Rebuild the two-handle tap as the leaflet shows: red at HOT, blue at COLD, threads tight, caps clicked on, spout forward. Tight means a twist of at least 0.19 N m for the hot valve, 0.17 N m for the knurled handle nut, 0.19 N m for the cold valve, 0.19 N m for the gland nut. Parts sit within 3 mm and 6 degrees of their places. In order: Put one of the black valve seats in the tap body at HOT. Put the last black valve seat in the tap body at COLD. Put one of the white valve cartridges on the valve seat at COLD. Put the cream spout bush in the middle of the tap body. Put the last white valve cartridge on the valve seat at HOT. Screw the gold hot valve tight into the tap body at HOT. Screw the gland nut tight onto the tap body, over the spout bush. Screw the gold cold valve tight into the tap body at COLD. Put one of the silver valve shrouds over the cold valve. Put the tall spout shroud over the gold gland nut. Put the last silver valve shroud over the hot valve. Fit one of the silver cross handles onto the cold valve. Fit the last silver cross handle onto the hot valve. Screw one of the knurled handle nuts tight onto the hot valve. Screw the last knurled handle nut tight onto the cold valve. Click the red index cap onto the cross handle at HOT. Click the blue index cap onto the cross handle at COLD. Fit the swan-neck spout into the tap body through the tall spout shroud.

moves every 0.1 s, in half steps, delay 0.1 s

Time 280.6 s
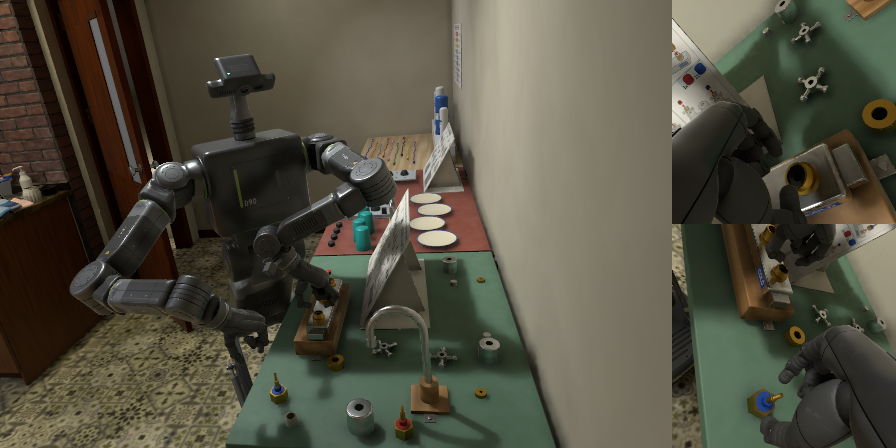C521 R434653460500600500575500566021t515522624i515573626m506544574r490540566l478539559e353613480 L469660512500600500400500506017t517476606i517431608m506456574r490460566l478461559e513583525

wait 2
L500498503t500500501i499499501
Lt501505508i498493509
Lt502517516i498480516
Lt499529516i499473514
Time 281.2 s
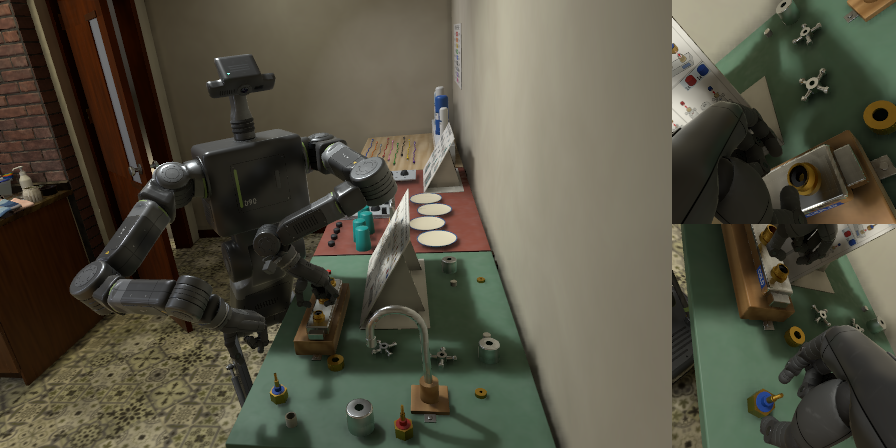C521 R434653460500600500575500566021t515522624i515573626m506544574r490540566l478539559e353613480 L469660512500600500400500506019t517477609i516428611m506456574r490460566l478461559e513582525

Lt500528508i501474505
Lt498519501
Lt498509499i500493499
Lt498504499
